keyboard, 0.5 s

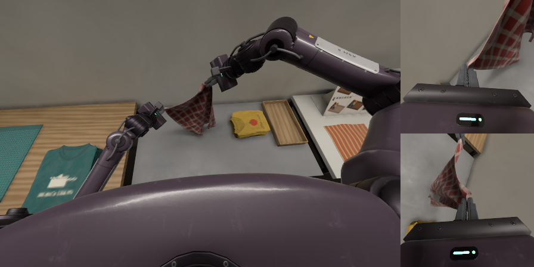R 34 395 447, -53 77 36, -42 -61 67, 3. L -189 530 415, 18 57 80, 63 57 -54, 2. Base. Head -6 62. Camera 1614, 0 88 47, 100 0 0

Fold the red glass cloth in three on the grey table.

R> d5 r9 w22 k1 e6 j6 z2 L> a22 r61 w22 k3 e9 j10 x2
